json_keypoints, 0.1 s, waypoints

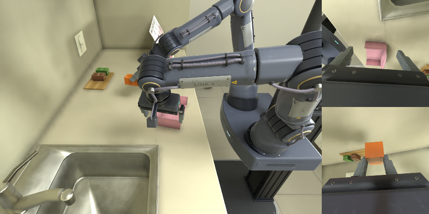R 610 -73 154, 67 -18 -72, 27 96 0, 38. L 484 198 150, -11 -41 -91, 97 -26 0, 110. Base. Camera 489 679 555, 0 -80 -61, -100 -1 0
{"right": {"points": [529.1, -51.0, 239.9, 601.9, -101.1, 153.7, 617.4, -44.9, 153.9]}, "left": {"points": [497.1, 247.2, 258.7, 546.6, 181.3, 149.9, 421.2, 215.1, 150.0]}, "base": [0.0, 0.0, 0.000]}

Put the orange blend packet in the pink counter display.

{"right": {"points": [467.6, -4.9, 247.6, 541.2, -50.9, 161.1, 554.4, -3.5, 161.1]}, "left": {"points": [497.3, 245.8, 259.0, 546.8, 180.8, 149.8, 421.5, 214.5, 150.0]}, "base": [0.5, 0.5, 0.000]}
